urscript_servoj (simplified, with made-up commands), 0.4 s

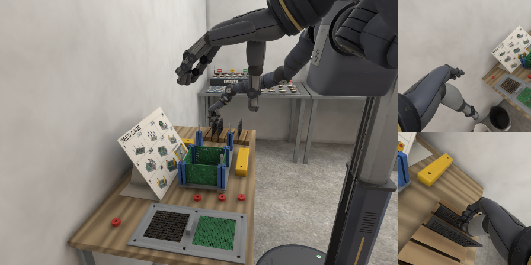R joints 20 44 -16 50 62 -38 -21, 540 -547 99, -4 0 -100, 100 -8 -4, 0, tips 16 41 123, 21 56 124, 4 56 123, -10 40 66, -22 39 60. L joints -60 60 89 122 104 -66 -14, 359 470 551, 29 -9 -95, -91 27 -30, 96, tips 15 12 123, 21 -106 124, 4 -106 125, -13 -107 122, -28 -104 102. Torso joints 908. Base. Camera 305 863 647, 22 -89 -40, -97 -22 -3
right: servoj([0.3557, 0.7689, -0.2842, 0.8719, 1.0829, -0.6692, -0.3689])
right: rq_move(255)
right: set_thumb([0.016, 0.041, 0.123])
right: set_index([0.021, 0.056, 0.124])
right: set_middle([0.004, 0.056, 0.123])
right: set_ring([-0.010, 0.040, 0.066])
right: set_little([-0.022, 0.039, 0.060])
left: servoj([-1.0451, 1.0424, 1.5537, 2.1292, 1.8111, -1.1538, -0.2438])
left: rq_move(0)
left: set_thumb([0.015, 0.012, 0.123])
left: set_index([0.021, -0.106, 0.124])
left: set_middle([0.004, -0.106, 0.125])
left: set_ring([-0.013, -0.107, 0.122])
left: set_little([-0.028, -0.104, 0.102])
set_torso([0.908])
set_base([0.000, 0.000, 0.0000])

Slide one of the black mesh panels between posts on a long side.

right: servoj([0.3438, 0.7853, -0.2814, 0.9097, 1.0712, -0.6843, -0.3361])
right: set_thumb([0.018, 0.058, 0.117])
right: set_index([0.021, 0.048, 0.120])
right: set_middle([0.004, 0.048, 0.119])
right: set_ring([-0.010, 0.040, 0.067])
right: set_little([-0.021, 0.039, 0.060])
left: servoj([-1.0449, 1.0415, 1.5540, 2.1295, 1.8114, -1.1542, -0.2444])
set_base([0.000, 0.000, 0.0004])
